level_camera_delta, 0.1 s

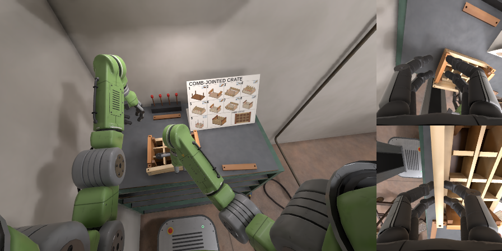R -38 679 266, 0 100 0, -20 0 98, 12, tips 18 -14 145, 18 14 146, -18 14 146, -18 -14 146. L -249 535 430, 0 100 0, 90 0 43, 24, tips 18 20 147, 18 -20 146, -18 -20 147, -18 20 146. Base. Head -6 54. Camera 795, 0 81 59, 100 0 0

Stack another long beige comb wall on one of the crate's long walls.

R508501503500500500488t500520490i500470483m500468482r500530484 L500500500500500500499i500501500m500500500r500500500 B500500500 E500500
